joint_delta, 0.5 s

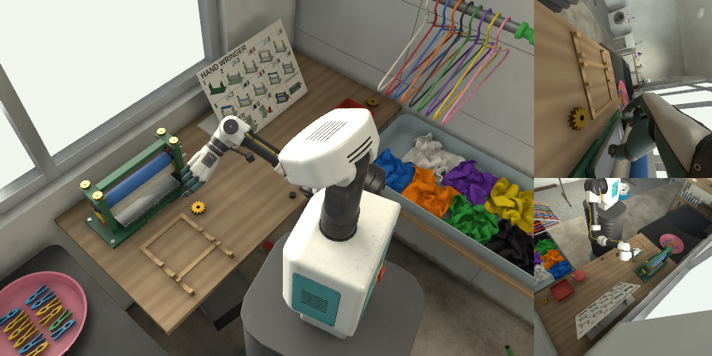R joints 21 27 95 83 -85 -103, 522 -212 100, 55 33 -77, -26 94 22, 41, tips 15 8 125, 15 85 126, 6 43 74, -10 40 66, -21 39 60. Torso joints 364. Base. Camera -99 468 1255, 29 -55 -78, -89 -46 0

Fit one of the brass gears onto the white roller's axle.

R453506441575475120500t500500500i500500500m500500500r500500500l500500500
